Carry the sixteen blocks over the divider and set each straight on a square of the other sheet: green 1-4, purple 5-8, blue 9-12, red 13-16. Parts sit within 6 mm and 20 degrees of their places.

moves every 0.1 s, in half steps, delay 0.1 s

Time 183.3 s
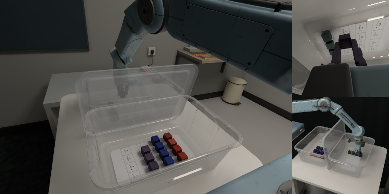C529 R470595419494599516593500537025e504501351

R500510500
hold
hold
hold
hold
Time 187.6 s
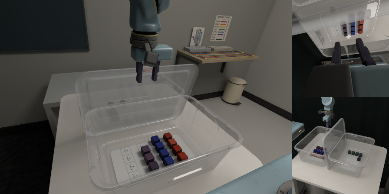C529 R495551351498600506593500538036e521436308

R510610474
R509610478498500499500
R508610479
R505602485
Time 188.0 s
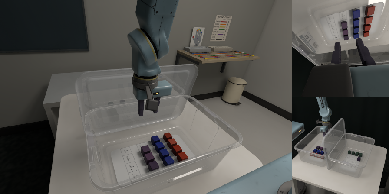C529 R497575346499600504592500538036e511449321

R504598487
R502580492
R502556496
R502534501
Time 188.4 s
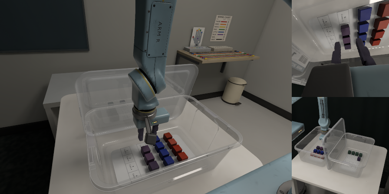C529 R497594343499600504592500538036e506464332

R499520502
hold
R500502500
hold
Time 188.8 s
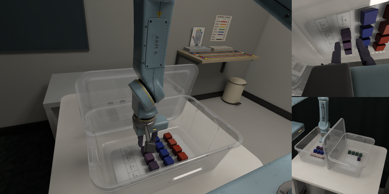C529 R497598343498600504593500538036e505466333

hold
hold
R501512498498500499500
R499526497
R498536499
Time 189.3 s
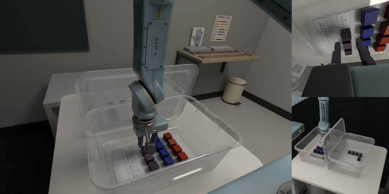C529 R497602343499600503592500538036e504469335

R500534500
R502528501
R504518502
R504508502
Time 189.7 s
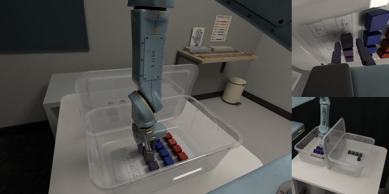C529 R498607343499600503593500538036e503474338

hold
hold
hold
R501500498500502500464
hold
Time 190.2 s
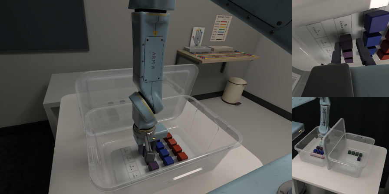C529 R498607343499600503593500537035e503475338

R500500500500500500500
hold
hold
hold
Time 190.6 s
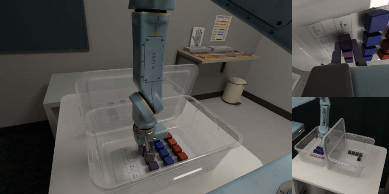C529 R498607343499600503593500537025e503475338

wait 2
R500488500
R499476502500498500500
R499464502
R500452500
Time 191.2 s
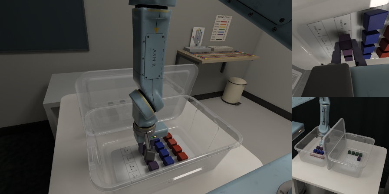C529 R498602344499600503592500538025e504470336

R499430502
R498412504
R497400507
R497392510
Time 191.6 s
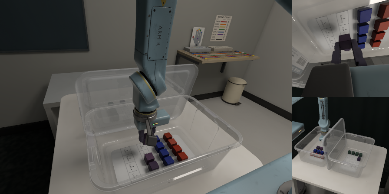C529 R498584344499600503592500538025e510454326

R497394512
R495390515
R494392517
R493394519
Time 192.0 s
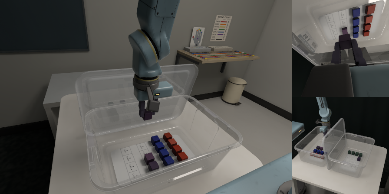C529 R497561347499600503592500538025e519439311

R491392522
R490396524
R487402536
R480408550
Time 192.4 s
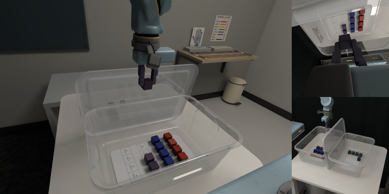C529 R495540352499600503592500538025e528430302

R472430571e495506511
R466458588
R462496597
R462528597
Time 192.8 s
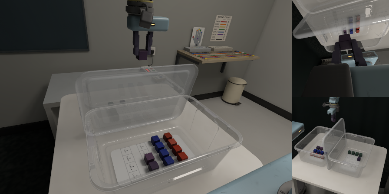C529 R488528370499600503592500538025e524435309

R466554588
R470570581
R470580576
R470584570
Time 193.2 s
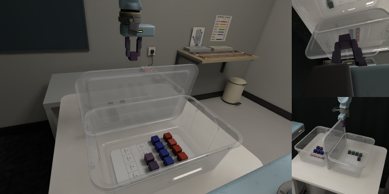C529 R482539386499600503592500538025e515449324

R476590564
R477596560
R478598554
R482602551
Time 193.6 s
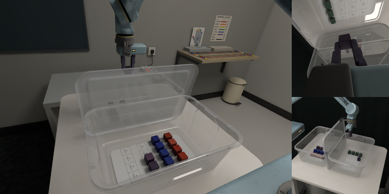C529 R476560401499600503592500538025e509467337

R484604546
R485604540
R487602531
R490600526
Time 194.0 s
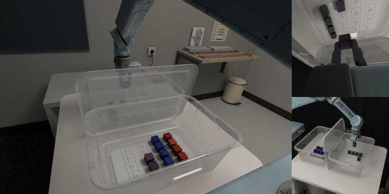C529 R473579409499600503592500538025e505487347

R494584517
R497560505
R500540500
R500524500
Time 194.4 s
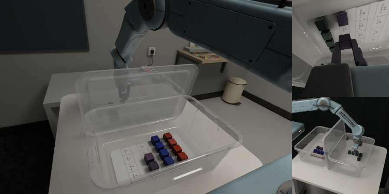C529 R472595411499600503592500538025e504499350

hold
R500504500
hold
hold
hold
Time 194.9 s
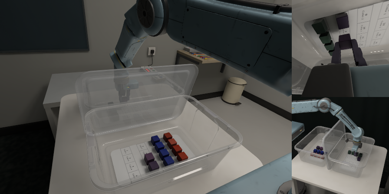C529 R472597412499600503592500538025e504500350

R501514498500502500500
R503528499
R503538499
R503538499
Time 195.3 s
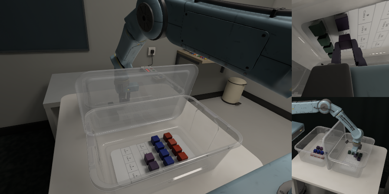C529 R473603411499600503593500537025e504503351

R501530498499500502500
R500518500
R500508500
R500504500500500500511
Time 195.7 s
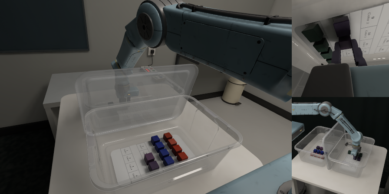C529 R473606411498600503593501537025e504507352

hold
hold
hold
hold
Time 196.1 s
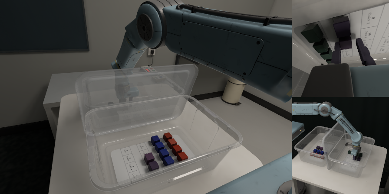C529 R473607411498600503593501537036e504507352

hold
R497488501
R496474498
R497452496
R501432494
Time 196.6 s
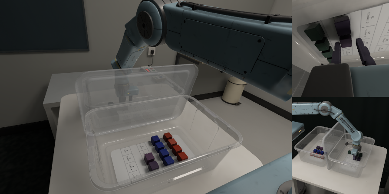C529 R472601411498600503593501537036e504502351

R503410488e496424476
R506400478e500412469
R507394472
R512394470
